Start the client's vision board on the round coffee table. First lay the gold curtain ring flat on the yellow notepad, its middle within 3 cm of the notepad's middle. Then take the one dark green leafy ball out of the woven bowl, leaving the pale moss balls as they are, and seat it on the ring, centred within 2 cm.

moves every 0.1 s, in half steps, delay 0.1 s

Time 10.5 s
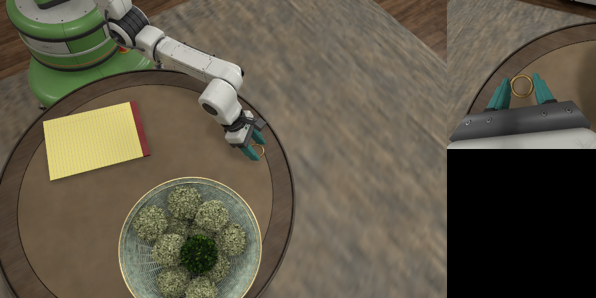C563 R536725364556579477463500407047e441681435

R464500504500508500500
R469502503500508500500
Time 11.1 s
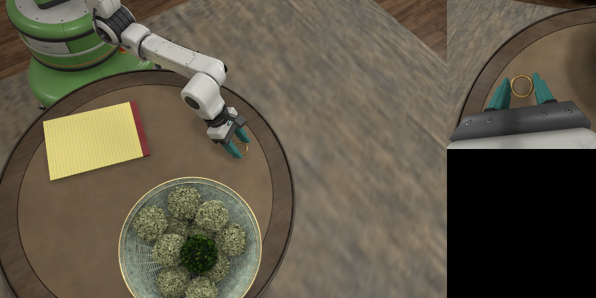C563 R526724366555579473456500410047e433683440

R474504500501506502500e493502516
R478502502501506502500e496502517
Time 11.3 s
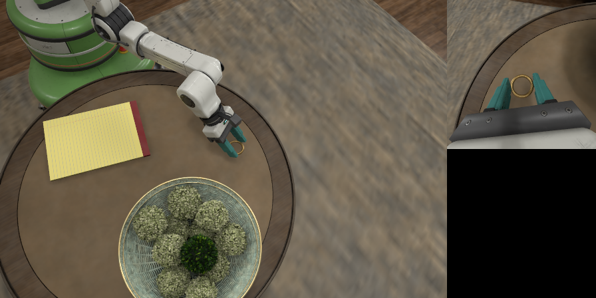C563 R523724366554579472454500411047e432683442

R479502499e496502517
R480502501500504500500e497502518
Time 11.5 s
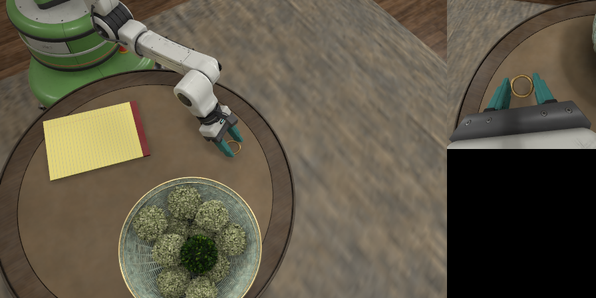C563 R521724366553580471452500412047e431683444

R477502501500506500500e497500521
R478502502500506500500e498500523
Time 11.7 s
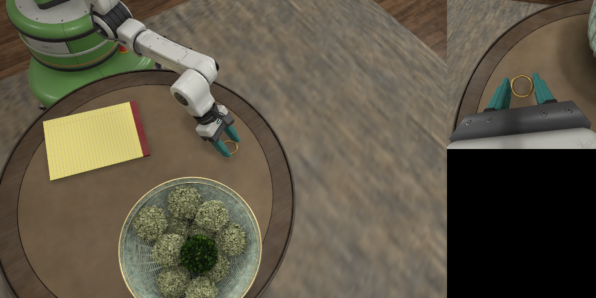C563 R519724366553579470450500413047e430684445

R478502502500506500500e509498529
R477502501
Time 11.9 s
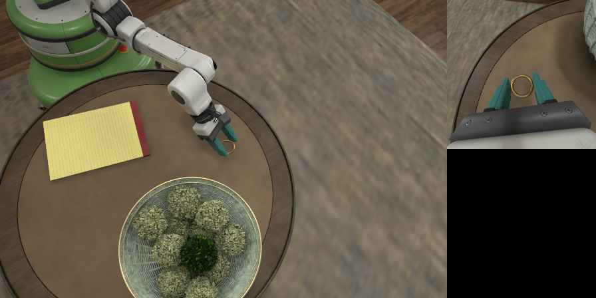C563 R516724366552579469449500414047e431684449

R463500502500508500500
R436500504500516500500e558476595
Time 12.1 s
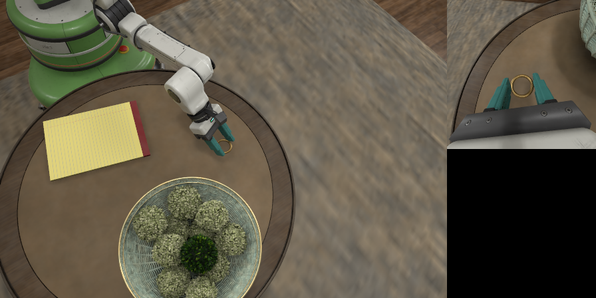C563 R513724366552579468447500415047e434683454

R412502510501524502500e575462612
R398502509500528503500e576454601
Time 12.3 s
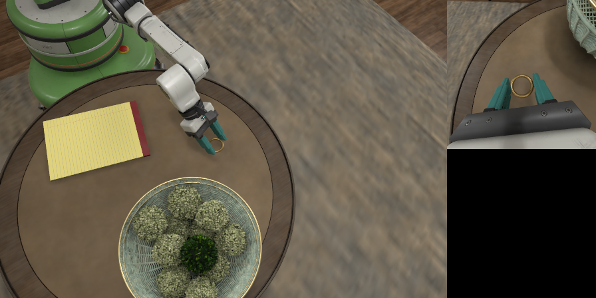C563 R504724368549579464440501420047e442679466

R391502507500530503500
R389500507501530502500e548458561
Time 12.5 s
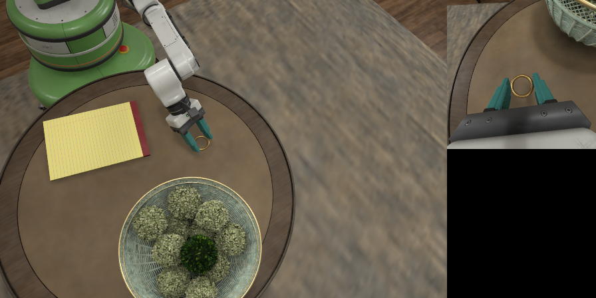C563 R492724369545579459432501427047e448674475

R390500508501530502500e545460548
R390500508501532502500e535466539
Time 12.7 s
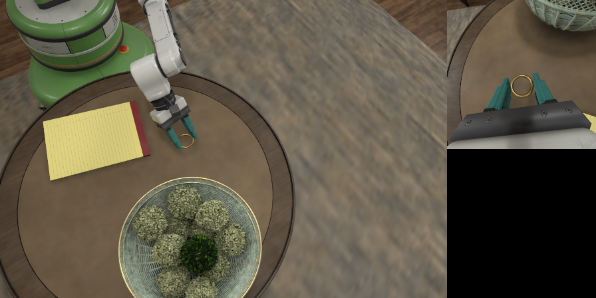C563 R480724370540580455424501435047e452670480

R391498507500532503500
R390498506500532503500e541470518
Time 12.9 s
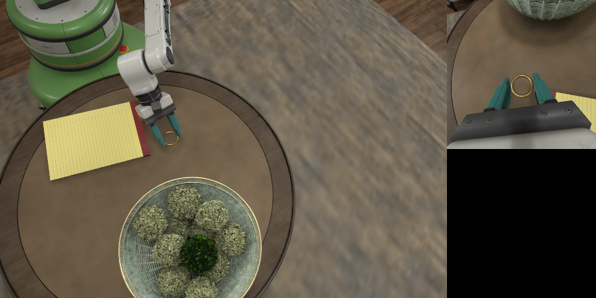C563 R469723372534580451417500444047e455667484

R389500507501530502500
R390502508500530500500
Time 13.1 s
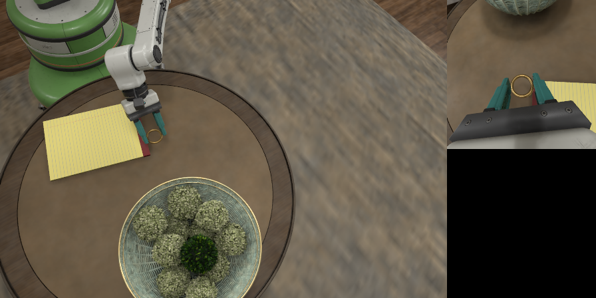C563 R460723372529580448413500452047e457666485

R391504510500528500500e528486493
R391508510501526502500e529492481
